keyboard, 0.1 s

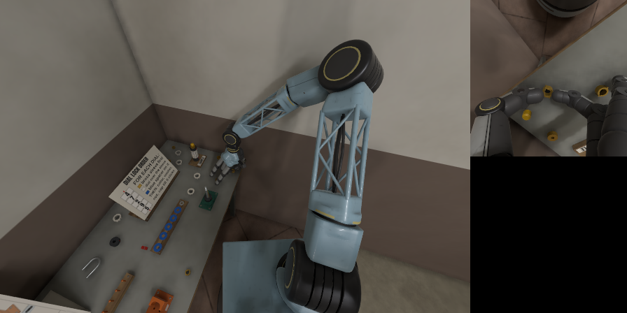R -14 807 578, -3 100 -1, -85 -3 -53, 12, tips 0 -20 158, 30 115 165, 0 15 160, -30 116 164. Base. Camera 819, 0 76 65, 100 0 0

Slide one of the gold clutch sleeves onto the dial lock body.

> a1 r17 s2 q1 x12 index 0 -3 2 ring 0 -2 1
